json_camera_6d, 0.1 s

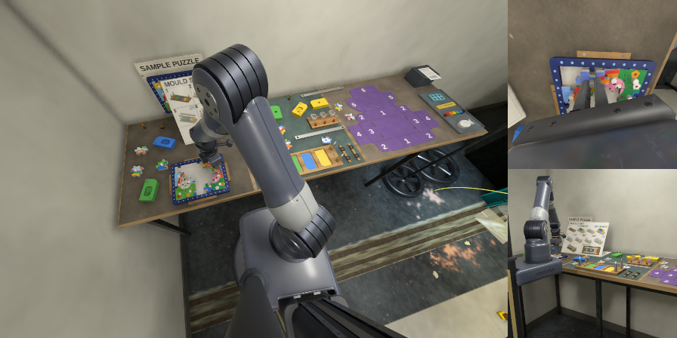R -175 -17 778, 0 47 89, 56 73 -39, 10. Base. Camera 732, 0 -47 -88
{"arm": {"position": [-0.175, -0.017, 0.778], "rotation": [0.827, -0.498, 0.260, 0.562, 0.732, -0.386], "gripper": 0.010}, "base": [0.000, 0.000, 0.000]}

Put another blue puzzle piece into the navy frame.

{"arm": {"position": [-0.175, -0.014, 0.787], "rotation": [0.831, -0.493, 0.257, 0.556, 0.735, -0.388], "gripper": 0.007}, "base": [0.000, 0.000, 0.000]}
